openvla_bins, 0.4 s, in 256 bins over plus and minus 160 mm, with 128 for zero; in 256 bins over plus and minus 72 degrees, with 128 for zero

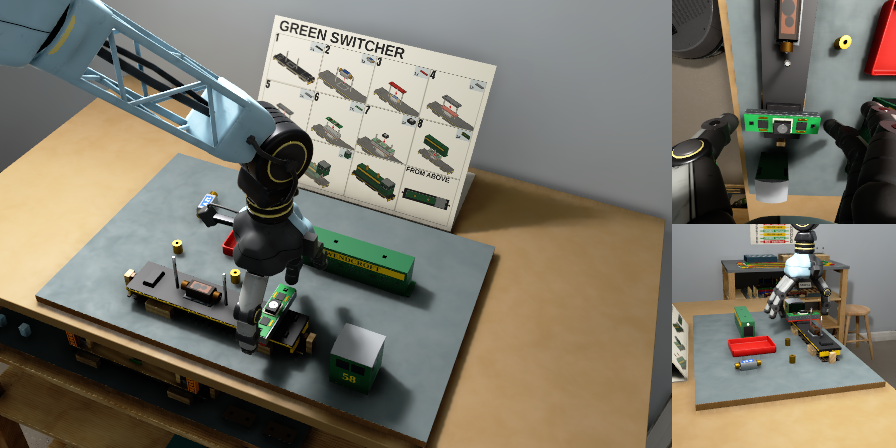R -91 113 1028, -4 75 66, 38 -60 70, 115, tips 0 -74 177, 30 103 171, 0 65 178, -30 105 171. Camera 857, 5 -75 -66

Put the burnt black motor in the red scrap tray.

105 101 117 128 128 128 207 128 130 128 128 139 121 128 128 128 128 136 122
